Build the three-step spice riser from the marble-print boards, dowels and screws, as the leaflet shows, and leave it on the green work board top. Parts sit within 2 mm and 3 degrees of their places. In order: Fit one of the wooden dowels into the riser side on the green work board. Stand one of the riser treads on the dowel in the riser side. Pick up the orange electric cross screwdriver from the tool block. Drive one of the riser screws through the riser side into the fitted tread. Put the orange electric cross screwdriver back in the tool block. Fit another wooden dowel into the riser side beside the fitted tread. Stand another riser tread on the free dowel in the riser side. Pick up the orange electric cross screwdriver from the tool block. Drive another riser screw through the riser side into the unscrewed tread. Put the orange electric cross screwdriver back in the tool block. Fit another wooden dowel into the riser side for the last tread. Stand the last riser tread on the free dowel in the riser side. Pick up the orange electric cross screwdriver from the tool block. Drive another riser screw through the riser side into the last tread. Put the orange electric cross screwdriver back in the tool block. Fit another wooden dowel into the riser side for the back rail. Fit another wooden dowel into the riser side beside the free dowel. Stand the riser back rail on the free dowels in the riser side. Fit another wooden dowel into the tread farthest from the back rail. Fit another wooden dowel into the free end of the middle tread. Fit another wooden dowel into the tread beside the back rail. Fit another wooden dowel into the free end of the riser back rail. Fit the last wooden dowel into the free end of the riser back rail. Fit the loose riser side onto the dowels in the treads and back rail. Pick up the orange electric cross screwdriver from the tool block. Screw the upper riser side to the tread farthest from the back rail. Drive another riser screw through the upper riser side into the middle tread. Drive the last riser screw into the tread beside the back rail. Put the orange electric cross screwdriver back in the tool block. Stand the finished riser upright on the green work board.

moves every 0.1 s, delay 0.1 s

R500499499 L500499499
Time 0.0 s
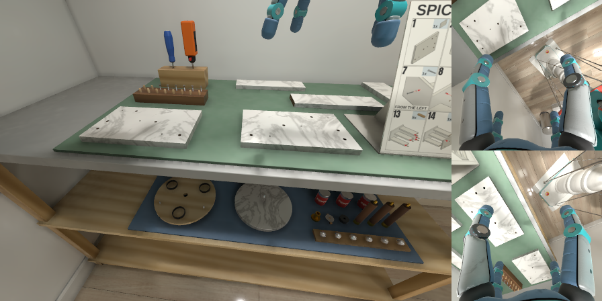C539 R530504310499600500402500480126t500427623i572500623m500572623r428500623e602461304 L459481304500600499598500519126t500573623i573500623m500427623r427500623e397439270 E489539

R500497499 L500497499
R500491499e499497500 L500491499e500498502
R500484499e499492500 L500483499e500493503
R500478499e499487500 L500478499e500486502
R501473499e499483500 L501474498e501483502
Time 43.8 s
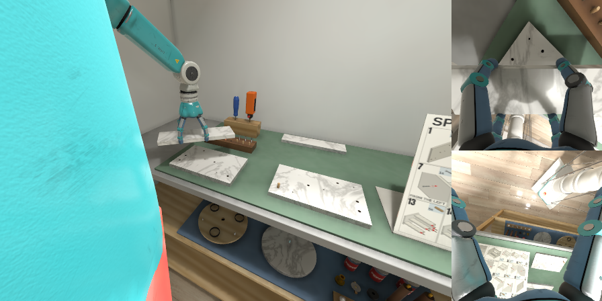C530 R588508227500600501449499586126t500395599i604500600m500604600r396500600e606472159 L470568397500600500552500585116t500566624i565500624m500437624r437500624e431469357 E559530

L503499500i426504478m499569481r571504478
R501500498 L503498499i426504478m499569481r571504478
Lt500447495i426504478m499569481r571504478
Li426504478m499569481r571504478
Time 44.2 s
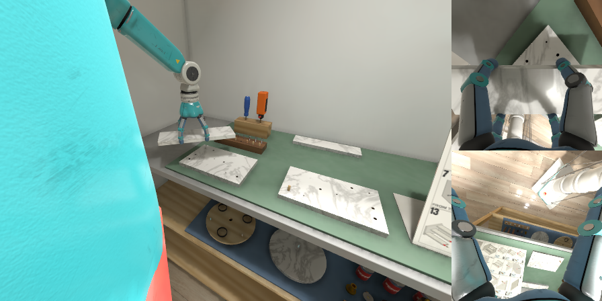C530 R588508227500600501448499586126t500395599i604500600m500604600r396500600e605472158 L471568397500600500552500585116t500566624i565500624m500437624r437500624e431469357 E559530

Li426504478m499568481r571504478
Li426505478m499568481r571505477
Li426505478m499568481r571505477
Li426505478m499568482r571505478
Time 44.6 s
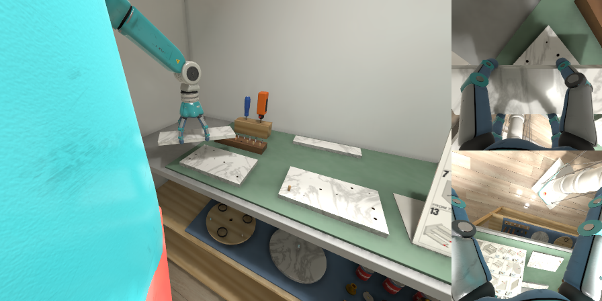C530 R588508227500600501448499586126t500395599i604500600m500604600r396500600e606472158 L471568397500600500552500585116t500566624i565500624m500437624r437500624e431469357 E559530

Li426505478m499568482r571505478 B500500500
L504496498500498498500i426505478m499568482r571505478
L512495496499495495500i426505478m499568482r571505478
L520492491497490490500i426505478m499568482r571505478
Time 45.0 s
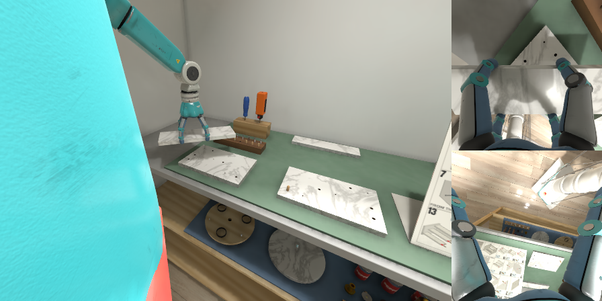C530 R588508227500600501448499586126t500395599i604500600m500604600r396500600e606472158 L471568397501600500551500586116t500566624i565500624m500437624r437500624e431469357 E559530

R498498499 L527489488495484486500i426505478m499568482r571505478
L538486485493480483500i426505478m499568482r571505478
L546485483491478481500i426505478m499568482r571505478
R500499500 L547485479487476482500i426505478m499567482r571505478
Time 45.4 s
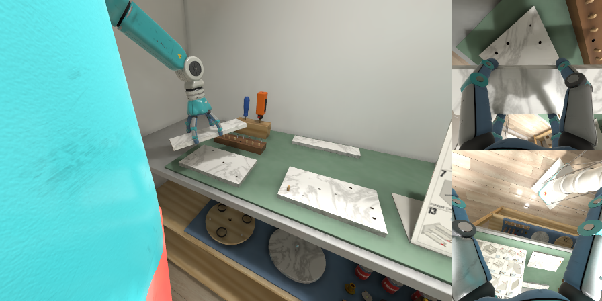C530 R588508227500600501448499586126t500395599i604500600m500604600r396500600e606472158 L484564392521598495531498595116t500566624i565500624m500437624r437500624e431468356 E559530

L543485475483476483500i426505478m499567482r571505477
L540484472479477486500i426505478m499567483r571505478
L538484469476477488500i426505478m499567483r571505478
L536484468474478491500i426505478m498567483r571505478
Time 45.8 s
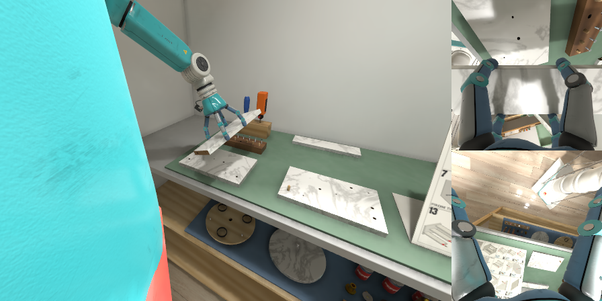C530 R588508227500600501448499586126t500395599i604500600m500604600r396500600e606472158 L504558382547587484497519598116t500566624i565500624m500437624r437500624e431469357 E559530

L533484468473480493500i426505478m498567483r571505478
R499499498 L531483468472481494500i426505478m498567483r571505478
L531482466470482495500i426505478m498567483r571505478
L530481466468483497500i426505478m498567483r571505478
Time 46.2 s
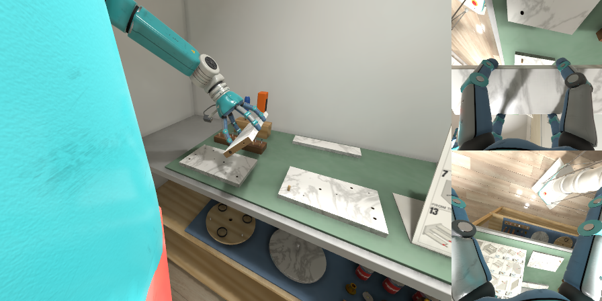C530 R588508227500600501448499586126t500395599i604500600m500604600r396500600e606472158 L520551368563571469472558576116t500566624i565500624m500437624r437500624e433472357 E559530

L529481467467483498500i426506478m498567483r571506478
L528481469466484499500i426506478m498567483r571506478
L527480469464485501500i426506478m498566483r571506478
L524481471465487502500i426506478m498566483r571506478
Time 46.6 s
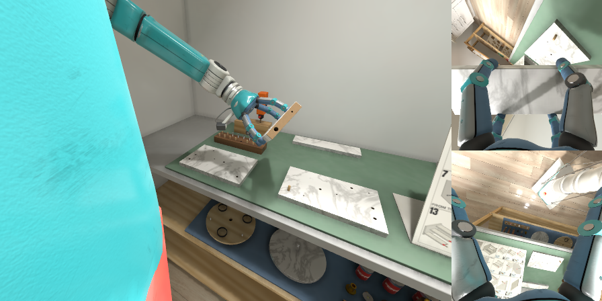C530 R588508227500600501448499586126t500395599i604500600m500604600r396500600e606472158 L533543353574551456459586530116t500566624i565500624m500437624r437500624e436476358 E559530

L522482473466488502500i426506478m498566484r571506478
L520482474465489503500i426506478m498566484r571506478
L520481474464491504500i426506478m498566484r571506478
L519480475463493504500i426506478m498566484r571506478
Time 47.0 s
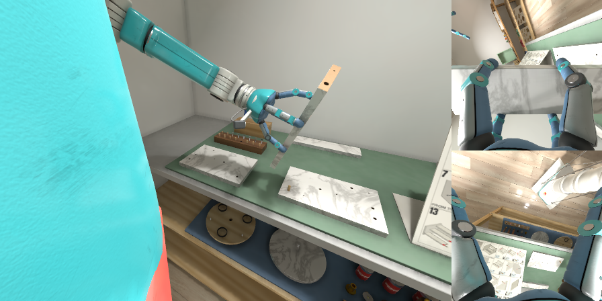C530 R588508227500600501448499586126t500395599i604500600m500604600r396500600e606472158 L543536341582529450454585474116t500566624i565500624m500437624r437500624e439482359 E559530

L518480476463494504500i426506478m498566484r571506478
L516479478464495503500i426506478m498566484r571506478e509515499
L513479481465497502500i426506478m498566484r571506478
L511477483465499501500i426506478m498566484r571506478
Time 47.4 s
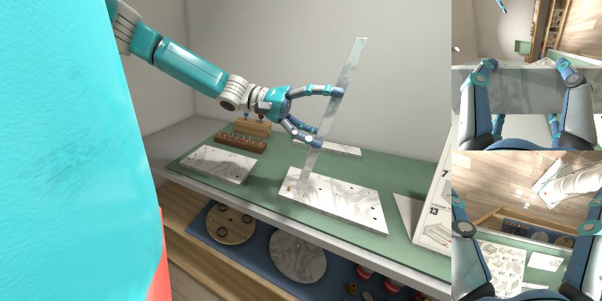C530 R588508227500600501448499586126t500395599i604500600m500604600r396500600e606472158 L551527331585506448454554430116t500566624i565500624m500437624r437500624e443488358 E559530

L510476485465500500500i426506478m498566484r571506478
L509476487465501499500i426506478m498565484r571506478
L509477489464502499500i426506478m498565484r571506478
L509480493464501499500i426506478m498565484r571506478
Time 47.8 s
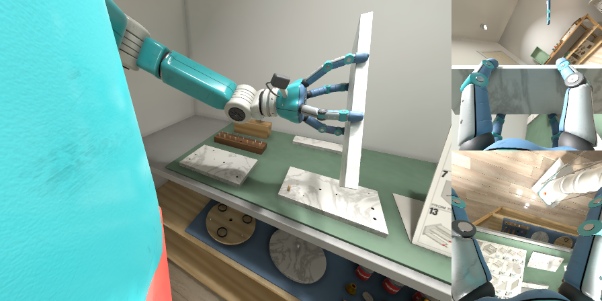C530 R588508227500600501448499586126t500395599i604500600m500604600r396500600e606472158 L556517325586479453453510412116t500566624i565500624m500437624r437500624e446496357 E559530

L508482498464500499500i426506478m498565485r571506478
L507485501465500498500i426506478m498565485r571506478
L507487503467501498500i426506478m498565485r571506478
L507491505468500498500i426507478m498565485r571507478
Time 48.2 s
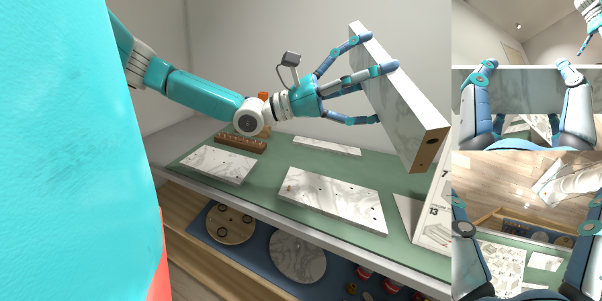C530 R588508227500600501448499586126t500395599i604500600m500604600r396500600e606472158 L560509324585457469452464420116t500566624i565500624m500437624r437500624e449506354 E559530

L506494507467500498500i426507478m498565485r571507478e507522489
L505499509467499498500i426507478m498565485r571507478
L505503511467498498500i426507478m498565485r571507478
L504507512467497498500i426507478m498565485r571507478
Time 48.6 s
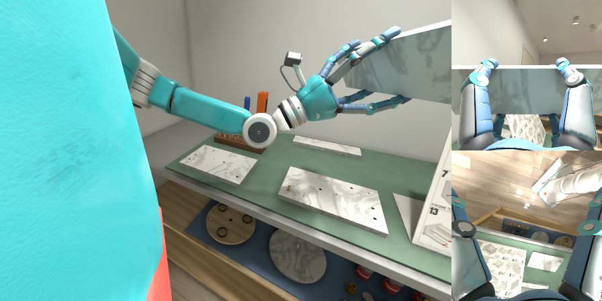C530 R588508227500600501448499586126t500395599i604500600m500604600r396500600e606472158 L563507328583445494451431447116t500566624i565500624m500437624r437500624e451516349 E559530

L503510512468496497500i426507478m498564485r571507478
L502514512470495497500i426507478m498564485r571507478
L500518512471494498500i426507478m498564485r571507478e504522480
L498522511472493498500i426507478m498564485r571507478
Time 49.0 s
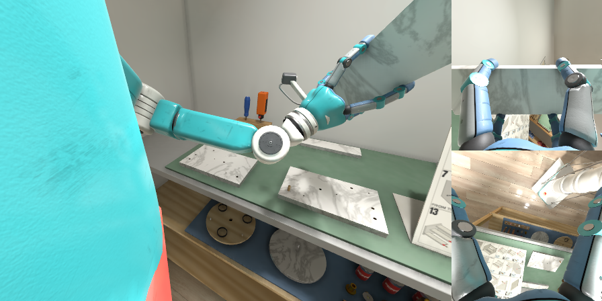C530 R588508227500600501448499586126t500395599i604500600m500604600r396500600e606472158 L565512335581447526450415483116t500566624i565500624m500437624r437500624e453528340 E559530

L497526511472492498500i426507478m498564485r571507478
L494530510472490498500i426507478m498564486r571507478
L491533508473488498500i425507478m498564486r571507478
L488537505475487499500i425507478m498564486r571507478e503520470
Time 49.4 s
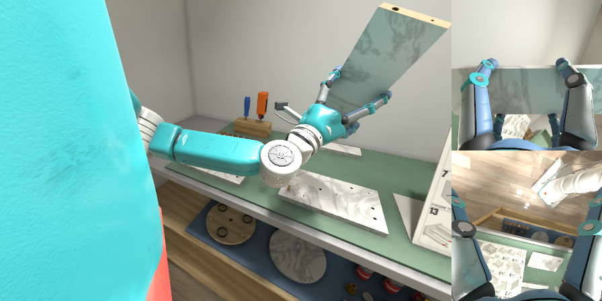C530 R588508227500600501448499586126t500395599i604500600m500604600r396500600e606472158 L564525341575463555448416514116t500566624i565500624m500437624r437500624e454538329 E559530

L485541503477485500500i425507478m498564486r571507478e502518470
L484540503479485500500i425507478m497564486r571507478e502516471
L485534501482487500500i425507478m497563486r571507478e502513474
L488527501487489500500i425507478m497563486r571507478
